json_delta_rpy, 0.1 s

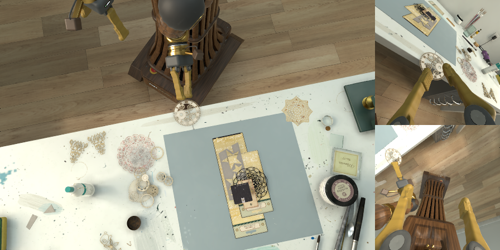R 429 41 275, 0 0 -100, 0 -100 0, 100. L 409 258 38, 69 60 -41, 64 -22 74, 24. Camera 659 434 908, -19 -13 -97, -55 84 0

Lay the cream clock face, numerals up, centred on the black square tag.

{"left": {"position": {"x": -1.4, "y": -1.3, "z": -7.7}, "rotation": {"roll": -4.5, "pitch": -5.6, "yaw": 3.8}}}
